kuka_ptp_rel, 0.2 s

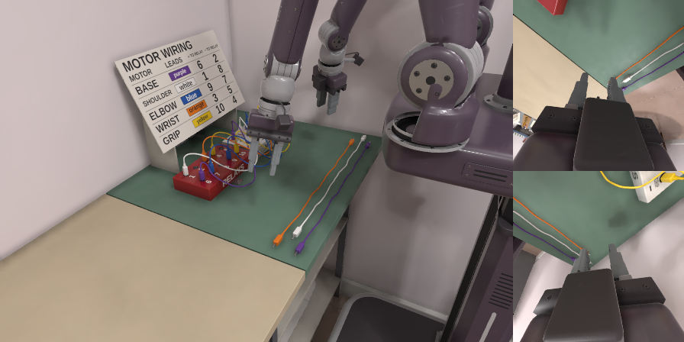R joints -12 -4 66 92 -36 26 -16, 374 -180 144, 12 -24 -96, 86 -45 22, 38. L joints -5 9 46 107 -51 18 -7, 374 214 142, 11 23 -97, -86 -46 -21, 38. Torso joints 785. Base. Camera 17 814 565, 45 -72 -53, -86 -50 -4

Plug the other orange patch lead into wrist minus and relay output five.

R: PTP_REL {A1 -3.98, A2 1.43, A3 1.52, A4 -0.45, A5 -6.58, A6 7.67, A7 1.40}
R: GRIP(40.2)
L: PTP_REL {A1 -3.61, A2 1.08, A3 2.08, A4 -0.65, A5 -4.99, A6 8.29, A7 0.21}
L: GRIP(40.2)
